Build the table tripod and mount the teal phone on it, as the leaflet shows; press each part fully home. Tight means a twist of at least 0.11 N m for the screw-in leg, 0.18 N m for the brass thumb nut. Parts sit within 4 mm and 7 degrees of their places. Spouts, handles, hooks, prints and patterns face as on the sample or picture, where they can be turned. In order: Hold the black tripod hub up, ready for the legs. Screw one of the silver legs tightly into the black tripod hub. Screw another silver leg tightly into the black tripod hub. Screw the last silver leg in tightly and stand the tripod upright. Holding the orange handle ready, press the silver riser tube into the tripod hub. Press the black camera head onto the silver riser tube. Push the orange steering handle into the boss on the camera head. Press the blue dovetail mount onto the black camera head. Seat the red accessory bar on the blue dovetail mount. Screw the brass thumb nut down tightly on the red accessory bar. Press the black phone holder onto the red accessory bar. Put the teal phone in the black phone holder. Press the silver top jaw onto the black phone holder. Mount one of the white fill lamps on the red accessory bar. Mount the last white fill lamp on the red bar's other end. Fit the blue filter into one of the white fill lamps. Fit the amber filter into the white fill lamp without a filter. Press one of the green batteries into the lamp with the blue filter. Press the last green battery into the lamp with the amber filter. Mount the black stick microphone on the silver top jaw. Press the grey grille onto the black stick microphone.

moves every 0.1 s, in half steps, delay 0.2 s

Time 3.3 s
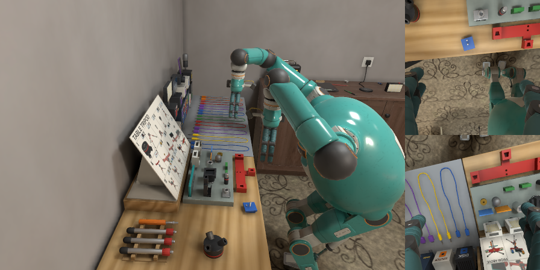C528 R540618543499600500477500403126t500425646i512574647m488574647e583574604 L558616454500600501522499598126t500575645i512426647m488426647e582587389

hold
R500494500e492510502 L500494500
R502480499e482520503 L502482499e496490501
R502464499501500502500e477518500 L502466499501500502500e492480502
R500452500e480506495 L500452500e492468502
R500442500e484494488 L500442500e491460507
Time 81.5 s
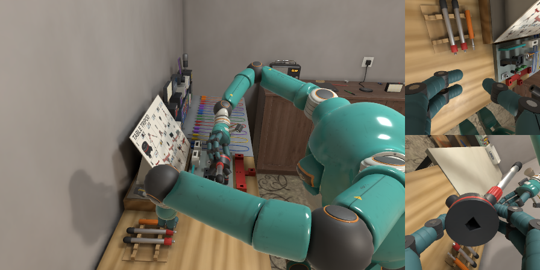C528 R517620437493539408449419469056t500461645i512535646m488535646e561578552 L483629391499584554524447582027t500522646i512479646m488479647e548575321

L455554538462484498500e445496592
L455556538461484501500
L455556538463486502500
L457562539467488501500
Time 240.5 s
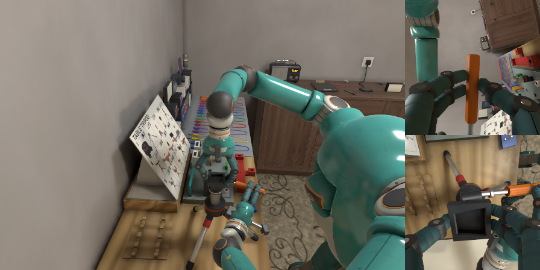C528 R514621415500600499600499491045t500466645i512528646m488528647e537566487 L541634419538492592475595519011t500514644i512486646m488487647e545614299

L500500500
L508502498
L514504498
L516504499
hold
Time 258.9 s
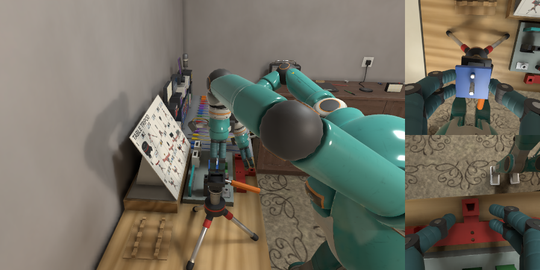C528 R554667508534594493491496401045t500468645i512531646m488531647e593577545 L514608416499600496504504600039t500528645i512472646m488472647e536546347

L503524503
L501520502
L500514500
L500512500
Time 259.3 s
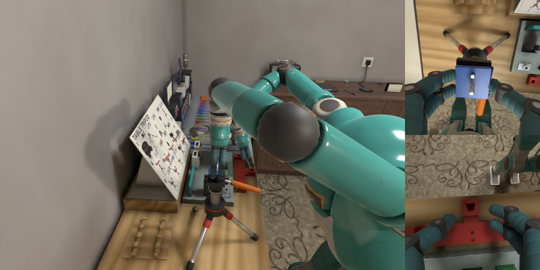C528 R554667508534594493491496401045t500468645i512531646m488531647e593577545 L514614417498600496506504600039t500528645i512472646m488472647e536547347

L500512500
hold
hold
hold
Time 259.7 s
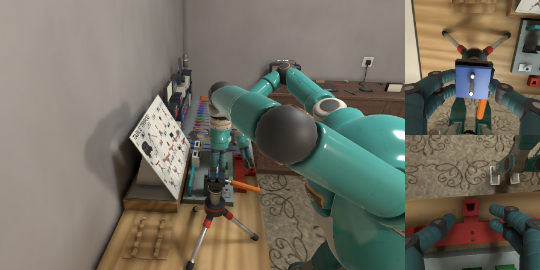C528 R554667508534594493491496401045t500468645i512531646m488531647e593577545 L514616417498600497505504600039t500528645i512472646m488472647e535548347

hold
L498500501501500502500
hold
Lt500472490i500523493m500524493
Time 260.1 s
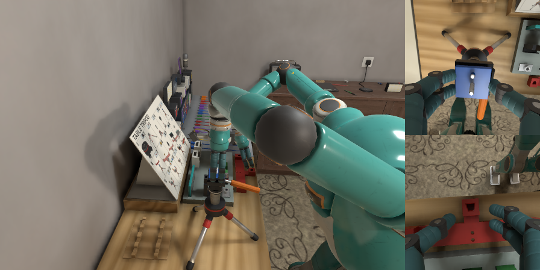C528 R554667508534594493491496401045t500468645i512531646m488531647e593577545 L514617417498600497506504600039t500528645i512472646m488472647e535548347

Lt500490497i500508498m500508498
Lt500501500i500499500m500499500
Lt500502500i500498500m500498500
Lt500503500i500497500m500497500
Lt500503500i500496500m500496500
Lt500509500i500492500m500491500
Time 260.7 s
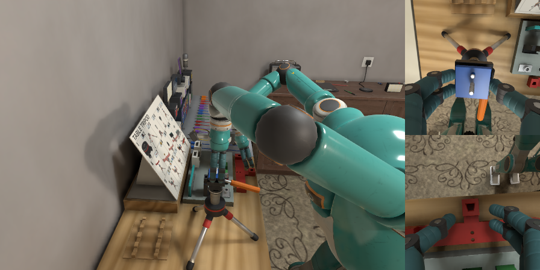C528 R554667508534594493491496401045t500468645i512531646m488531647e593577545 L514616417497600497506503600044t500531645i512470647m488470647e535548347

Lt500507501m500493500
Li500495500
Li500498500
hold
